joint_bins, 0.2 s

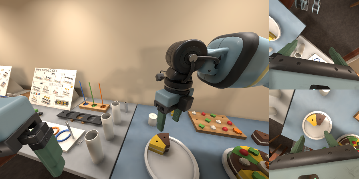R joints 155 47 -95 117 -62 97 55, 416 -199 192, 0 1 -100, 27 -96 -1, 67. L joints 154 37 -79 120 128 -102 89, 341 133 244, 0 0 -100, 0 100 0, 110. Torso joints 326. Base. Head -16 25. Camera 229 -26 419, 87 -25 -42, -28 -96 0

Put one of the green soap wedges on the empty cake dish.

128 127 128 128 128 128 128 155 128 128 128 128 128 128 128 255 128 124 134 114 128 128
